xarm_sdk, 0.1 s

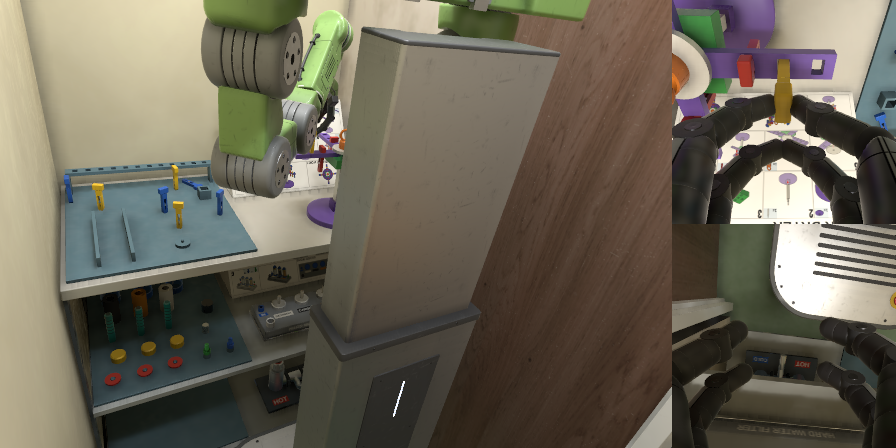R 215 -186 610, -21 0 -98, -17 99 3, 50, tips 18 -33 147, 18 33 147, -18 33 147, -18 -33 147. L 482 -101 1118, 26 0 -96, 3 100 1, 5, tips 19 10 146, 18 -12 146, -18 -6 145, -18 4 145. Base. Camera -535 403 1469, 74 -46 -49, -46 -88 13
right.set_servo_cartesian([214.8, -186.1, 609.8, 178.0, -11.9, -169.9])
right.set_gripper_position(336)
right.move_thumb(18.1, -32.7, 146.7)
right.move_index(18.4, 33.2, 146.7)
right.move_middle(-18.4, 33.2, 146.6)
right.move_ring(-18.4, -33.0, 146.8)
left.set_servo_cartesian([481.6, -100.9, 1118.1, 179.6, 15.3, 178.0])
left.set_gripper_position(35)
left.move_thumb(18.6, 9.6, 146.1)
left.move_index(18.4, -11.6, 146.4)
left.move_middle(-18.4, -5.5, 145.1)
left.move_ring(-18.4, 3.8, 145.1)
base.move(0.0, 0.0, 0.0)

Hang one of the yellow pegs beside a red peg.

right.set_servo_cartesian([214.8, -186.0, 609.8, 178.1, -11.9, -169.9])
right.set_gripper_position(338)
right.move_index(18.4, 32.9, 146.6)
right.move_middle(-18.4, 33.0, 146.6)
right.move_ring(-18.4, -33.9, 146.5)
left.set_servo_cartesian([481.7, -101.1, 1114.2, 179.6, 15.2, 178.0])
left.set_gripper_position(0)
left.move_thumb(18.5, -17.2, 130.4)
left.move_index(18.4, 27.6, 120.7)
left.move_middle(-18.4, 28.6, 120.9)
left.move_ring(-18.4, -30.0, 120.2)
base.move(-0.1, 0.1, 0.0)
